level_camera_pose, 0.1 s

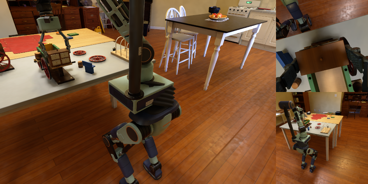R -437 332 898, 16 97 -19, -76 0 -64, 108. Base. Camera 1320, 2 54 84, 100 -3 0
R391583475516597481424500436108 B500500500

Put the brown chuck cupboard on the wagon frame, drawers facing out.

R391583475516597481424500436119
